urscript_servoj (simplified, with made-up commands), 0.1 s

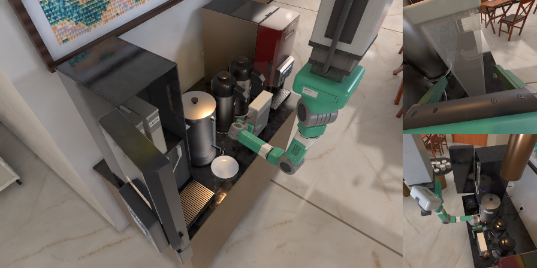R joints -47 -2 -37 93 -64 -83 86, 224 379 164, 89 4 -45, 4 -100 0, 110. Torso joints 492. Base. Camera -841 -151 1396, 49 44 -75, 62 -78 -5
servoj([-0.8226, -0.0420, -0.6526, 1.6181, -1.1196, -1.4515, 1.4943])
rq_move(0)
set_torso([0.492])
set_base([0.000, 0.000, 0.0000])

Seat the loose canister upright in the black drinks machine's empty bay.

servoj([-0.8041, 0.0036, -0.6378, 1.5475, -1.1066, -1.4375, 1.5274])
set_base([0.000, 0.000, 0.0001])
